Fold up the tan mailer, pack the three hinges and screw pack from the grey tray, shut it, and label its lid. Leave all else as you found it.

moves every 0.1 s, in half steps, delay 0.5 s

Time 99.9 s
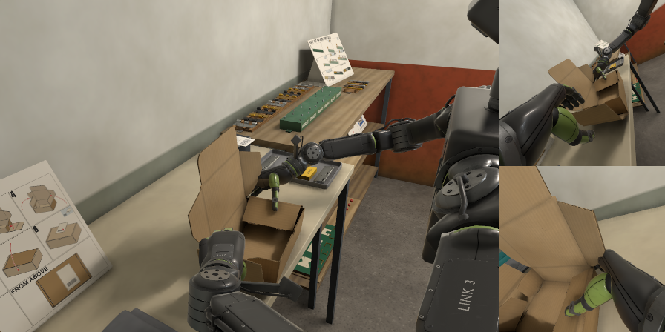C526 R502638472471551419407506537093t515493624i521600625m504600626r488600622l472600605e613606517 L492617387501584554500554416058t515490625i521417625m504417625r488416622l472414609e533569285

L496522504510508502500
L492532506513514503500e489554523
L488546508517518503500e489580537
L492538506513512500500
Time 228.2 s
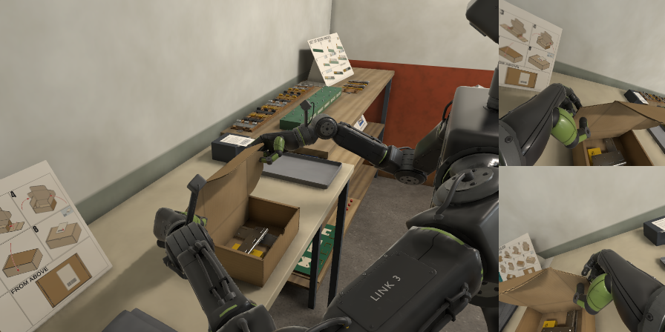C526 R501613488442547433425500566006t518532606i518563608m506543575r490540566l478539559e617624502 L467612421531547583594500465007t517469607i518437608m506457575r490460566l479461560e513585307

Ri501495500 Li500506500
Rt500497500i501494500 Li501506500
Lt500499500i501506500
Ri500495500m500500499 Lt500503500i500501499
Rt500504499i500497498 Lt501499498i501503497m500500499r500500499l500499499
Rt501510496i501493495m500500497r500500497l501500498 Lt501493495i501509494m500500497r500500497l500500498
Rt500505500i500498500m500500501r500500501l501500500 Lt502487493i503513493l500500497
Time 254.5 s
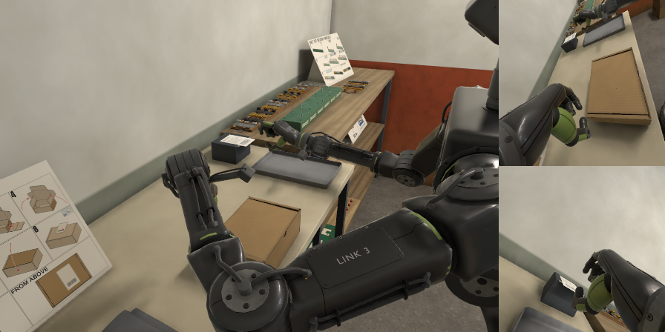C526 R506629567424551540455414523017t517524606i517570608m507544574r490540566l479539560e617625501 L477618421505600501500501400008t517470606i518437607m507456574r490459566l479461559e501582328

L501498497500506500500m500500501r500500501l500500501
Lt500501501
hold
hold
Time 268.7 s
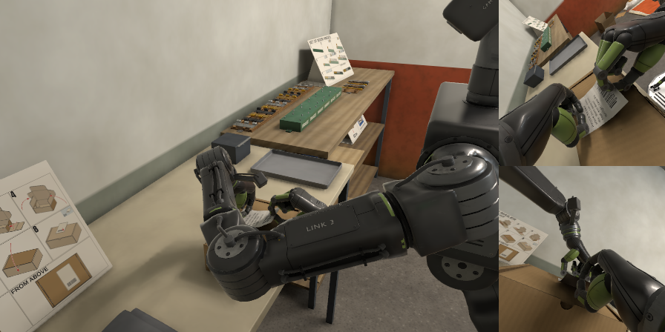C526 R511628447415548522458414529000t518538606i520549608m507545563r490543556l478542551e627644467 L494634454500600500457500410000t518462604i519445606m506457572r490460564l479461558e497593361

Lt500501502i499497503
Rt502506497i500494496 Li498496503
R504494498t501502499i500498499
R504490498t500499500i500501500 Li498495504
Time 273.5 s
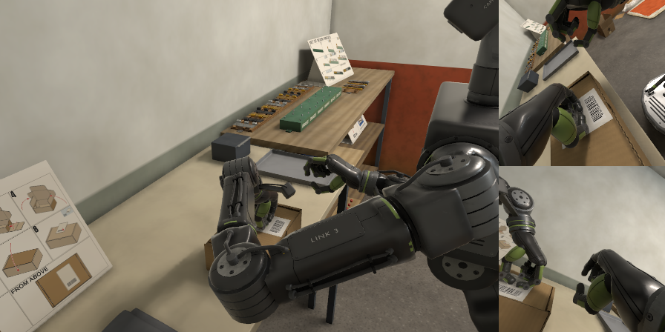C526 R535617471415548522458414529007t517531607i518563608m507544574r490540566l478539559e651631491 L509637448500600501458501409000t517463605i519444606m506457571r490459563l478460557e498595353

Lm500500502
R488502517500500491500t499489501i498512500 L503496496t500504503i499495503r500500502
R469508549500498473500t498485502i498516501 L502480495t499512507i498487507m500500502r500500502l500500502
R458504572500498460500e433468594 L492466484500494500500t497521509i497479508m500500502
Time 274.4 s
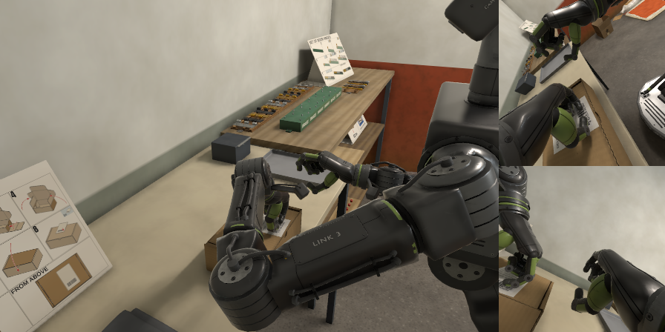C526 R531619477422559522447420529025t516520608i516576609m506544574r490540566l478539559e647631496 L515635445500600500458500409009t517470610i517435611m506457572r491459564l479460558e499595350

L436464407498460492500t501501500
L434470408500454491500t502500500
L435478409499448489500
L437484413500448491500
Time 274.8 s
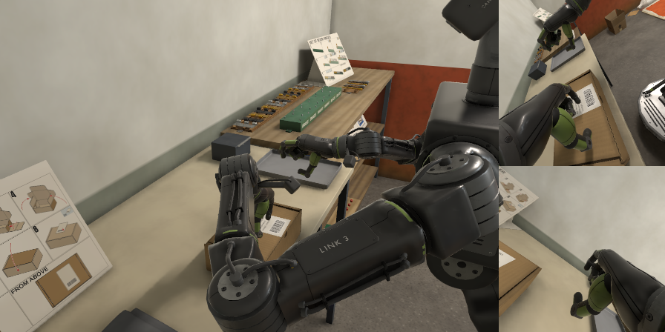C526 R525617493443580520425439528032t515514608i516579609m506544574r490540566l478539559e633619517 L505627432504600500474501403038t514489615i515416616m506457574r490460566l478461559e500590338

L442486424501452493500
L457490441501460493500
L471490459500472496500
L488494479499486498500
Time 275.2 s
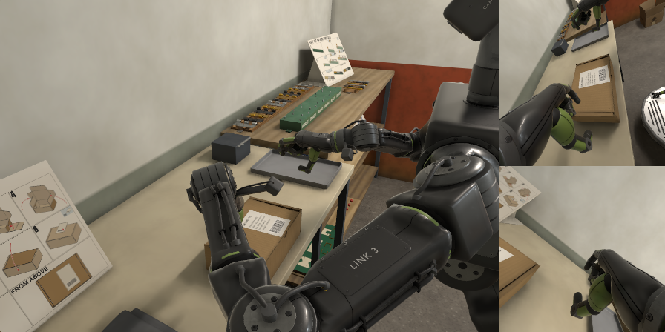C526 R526617494446582520423443528032t516514608i516579609m506544574r490540566l478539559e631615520 L491620412511599502506501400039t515491615i515416616m506457574r490460566l478461560e507582318

hold
L503498501
hold
hold
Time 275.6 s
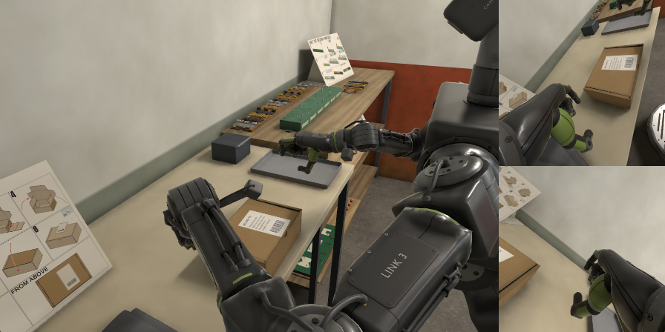C526 R525617494446582520423443528032t516514608i516579609m506544574r490540566l478539559e631616520 L479618397516598507539501408039t515491615i515416616m506457574r490460566l478461560e516576306

hold
hold
R504496500
hold
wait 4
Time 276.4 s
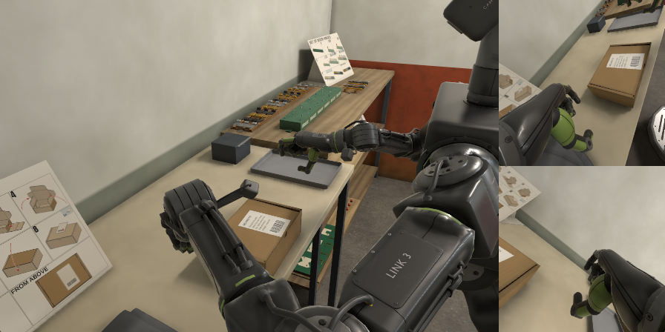C526 R525617494446582520423443528032t516514608i516579609m506544574r490540566l478539559e631616520 L478618396516598507542500409039t515491615i515416616m506457574r490460566l478461560e517575305

hold
hold
hold
hold
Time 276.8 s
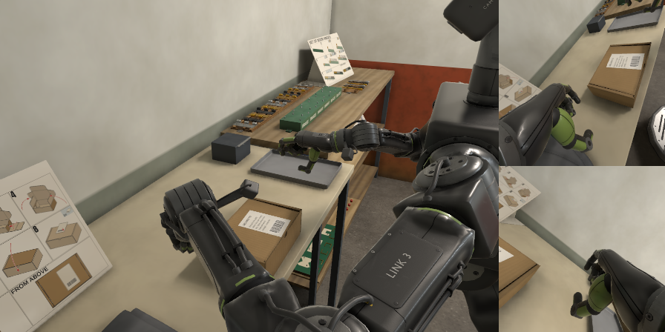C526 R526617494446582520423443528032t516514608i516579609m506544574r490540566l478539559e631615520 L478618396516598507542500409039t515491615i515416616m506457574r490460566l478461560e517575305

hold
hold
hold
hold
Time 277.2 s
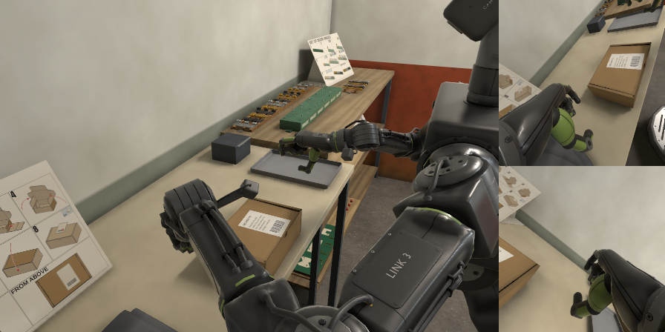C526 R526617494446582520423443528032t516514608i516579609m506544574r490540566l478539559e631615520 L478618396516598507542500409039t515491615i515416616m506457574r490460566l478461560e517575305

done
